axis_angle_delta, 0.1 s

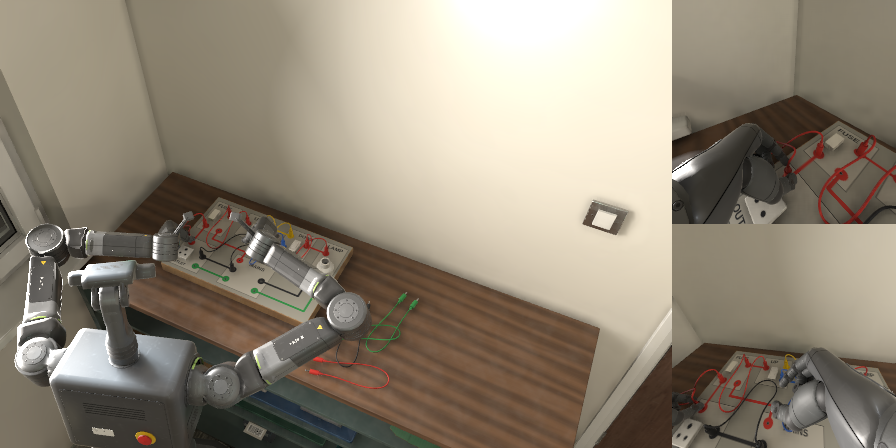R 555 -165 1005, 27 58 -77, 92 -39 2, 11, tips 15 28 124, 15 65 125, 6 43 74, -10 40 66, -22 40 59. L 608 46 908, 49 -34 -80, -62 -79 -4, 5, tips 17 -32 124, 16 -61 125, 6 -44 70, -10 -41 62, -22 -40 56. Base. Camera -611 -548 2364, 67 7 -74, 13 -99 2

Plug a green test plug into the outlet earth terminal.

right position: 0.0 0.0 0.0; rotation: -0.94 0.34 0.01 0.1; gripper: 1.1; thumb: 0.0 0.1 0.0; index: 0.0 0.0 0.0; middle: 0.0 0.0 0.0; ring: 0.0 0.0 0.0; little: 0.0 0.0 0.0
left position: -0.6 0.5 1.1; gripper: 1.9; thumb: -0.2 1.1 0.1; index: -0.1 -1.2 0.1; middle: 0.0 0.1 0.3; ring: 0.0 0.0 0.2; little: 0.0 0.1 0.2
base: 0.0 0.0 0.0
